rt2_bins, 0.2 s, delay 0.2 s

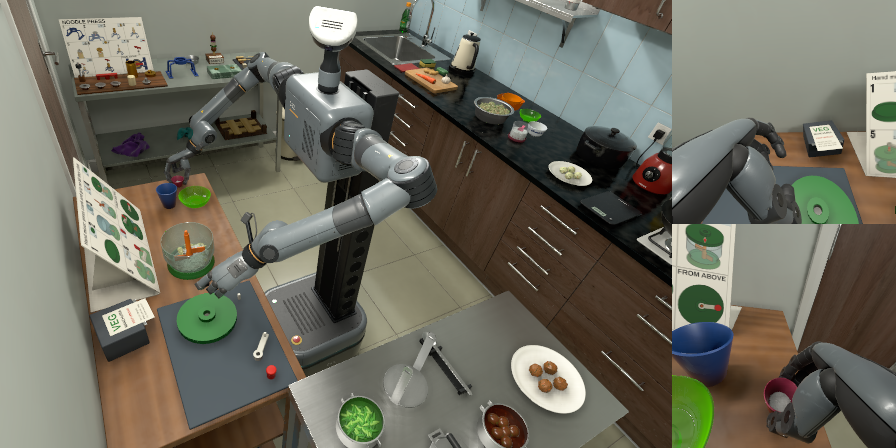R 439 -429 829, 20 36 -91, 88 -48 0, 32, tips 17 20 124, 26 71 125, 6 67 125, -13 41 58. L 516 302 1026, 18 -45 -88, -93 -36 0, 21, tips 17 -20 107, 26 -72 109, 6 -44 75, -13 -40 66. Base. Camera 697 1022 1892, -45 -60 -66, -86 50 12

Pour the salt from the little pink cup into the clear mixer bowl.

0 129 145 152 129 135 118 208 128 128 128 128 128 128 128 128 128 128 128 128 128 128 128 128 128 128 199 128 128 128 128 128 128 128 128 128 128 128 128 128 128 128
